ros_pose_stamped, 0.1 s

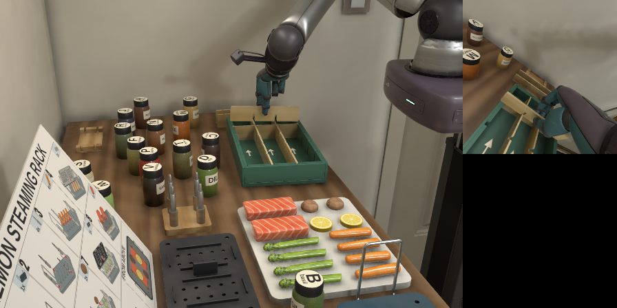R 401 -202 964, 0 -8 -100, 1 -100 8, 0, tips 15 38 124, 23 53 126, 6 53 125, -10 43 56, -22 42 51. Base. Camera 632 997 1408, -11 -90 -43, -99 12 1
pose: {position: {x: 0.4011, y: -0.2020, z: 0.9644}, orientation: {x: 0.999, y: 0.005, z: 0.002, w: 0.038}}
gripper: {position: 0.0000}
thumb: {thumb_x: 0.0147, thumb_y: 0.0383, thumb_z: 0.1240}
index: {index_x: 0.0234, index_y: 0.0529, index_z: 0.1255}
middle: {middle_x: 0.0064, middle_y: 0.0526, middle_z: 0.1252}
ring: {ring_x: -0.0101, ring_y: 0.0432, ring_z: 0.0556}
little: {little_x: -0.0219, little_y: 0.0418, little_z: 0.0506}
base: {forward: 0.0000, left: 0.0000, turn_left: 0.000}

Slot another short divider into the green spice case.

pose: {position: {x: 0.3949, y: -0.1596, z: 0.9622}, orientation: {x: 0.999, y: 0.001, z: -0.001, w: 0.038}}
thumb: {thumb_x: 0.0167, thumb_y: 0.0507, thumb_z: 0.1194}
index: {index_x: 0.0226, index_y: 0.0473, index_z: 0.1229}
middle: {middle_x: 0.0058, middle_y: 0.0470, middle_z: 0.1225}
ring: {ring_x: -0.0104, ring_y: 0.0428, ring_z: 0.0556}
little: {little_x: -0.0213, little_y: 0.0414, little_z: 0.0509}
